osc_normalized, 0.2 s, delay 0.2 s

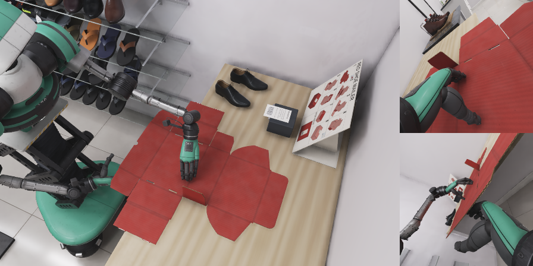R 365 39 794, 5 97 22, 99 -2 -13, 77, tips 15 1 124, 19 93 125, 4 93 125, -13 93 121, -28 94 107. L 629 134 795, 2 -2 -100, -31 95 -2, 96, tips 16 13 122, 21 -106 124, 2 -111 125, -13 -107 121, -28 -103 103. Base. Camera 958 -491 1952, -24 56 -80, 91 41 1

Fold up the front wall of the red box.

[0.076, 0.052, 0.135, -0.162, 0.003, 0.086, -0.59, 0.000, 0.000, 0.000, 0.000, 0.000, 0.000, 0.000, 0.000, 0.000, 0.000, 0.000, 0.000, 0.000, 0.000, 0.000, 0.000, 0.000, 0.000, 0.000, 0.000, 0.000, -0.91, 0.000, 0.000, 0.000, 0.000, 0.000, 0.000, 0.007, 0.010, 0.002, 0.000, 0.000, 0.000, 0.000, 0.000, 0.000, 0.000, 0.000, 0.000]
